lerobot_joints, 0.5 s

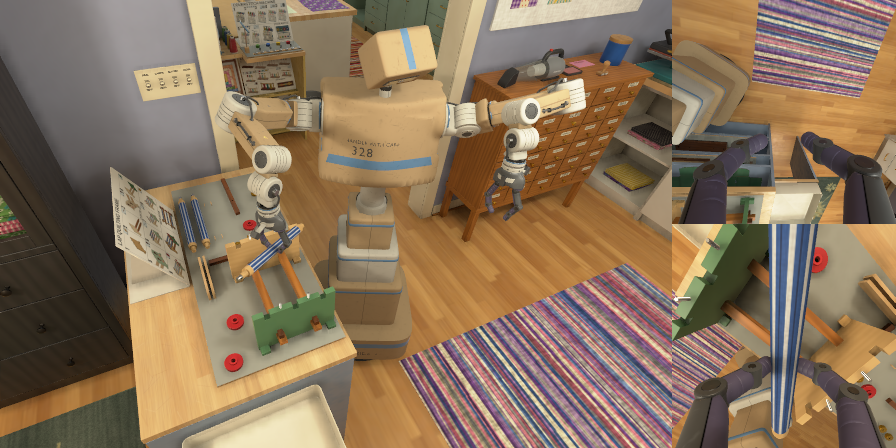R joints 123 35 -125 89 -74 28 -104, 429 -326 253, -3 3 -100, -44 -90 -1, 20, tips 0 -18 145, 0 19 146. L joints 149 57 -122 132 -81 24 17, 320 352 320, 17 0 -99, 79 60 14, 34, tips 0 26 146, 0 -25 147. Torso joints 514. Base. Camera 1233 -165 1116, -73 1 -69, -1 100 3
{"right_j1.pos": 123.1, "right_j2.pos": 34.8, "right_j3.pos": -125.3, "right_j4.pos": 89.1, "right_j5.pos": -74.4, "right_j6.pos": 28.1, "right_j7.pos": -103.7, "right_grip.pos": 16, "right_thumb_x.pos": 0.0, "right_thumb_y.pos": -18.4, "right_thumb_z.pos": 145.2, "right_index_x.pos": 0.0, "right_index_y.pos": 18.6, "right_index_z.pos": 145.7, "left_j1.pos": 148.9, "left_j2.pos": 57.1, "left_j3.pos": -122.4, "left_j4.pos": 132.0, "left_j5.pos": -80.7, "left_j6.pos": 24.3, "left_j7.pos": 16.6, "left_grip.pos": 27, "left_thumb_x.pos": 0.0, "left_thumb_y.pos": 26.1, "left_thumb_z.pos": 145.9, "left_index_x.pos": 0.0, "left_index_y.pos": -25.0, "left_index_z.pos": 146.6, "t1.pos": 514.1, "forward.pos": 0.0, "left.pos": 0.0, "turn_left.pos": 0.0}

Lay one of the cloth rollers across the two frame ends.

{"right_j1.pos": 120.9, "right_j2.pos": 21.0, "right_j3.pos": -127.6, "right_j4.pos": 88.5, "right_j5.pos": -72.7, "right_j6.pos": 34.2, "right_j7.pos": -131.8, "right_grip.pos": 4, "right_thumb_x.pos": 0.0, "right_thumb_y.pos": 10.8, "right_thumb_z.pos": 130.5, "right_index_x.pos": 0.0, "right_index_y.pos": -22.0, "right_index_z.pos": 121.1, "left_j1.pos": 149.0, "left_j2.pos": 57.1, "left_j3.pos": -122.4, "left_j4.pos": 132.1, "left_j5.pos": -80.7, "left_j6.pos": 24.3, "left_j7.pos": 16.6, "left_grip.pos": 27, "left_thumb_x.pos": 0.0, "left_thumb_y.pos": 26.1, "left_thumb_z.pos": 145.9, "left_index_x.pos": 0.0, "left_index_y.pos": -24.8, "left_index_z.pos": 146.6, "t1.pos": 514.2, "forward.pos": 0.0, "left.pos": 0.0, "turn_left.pos": 0.0}
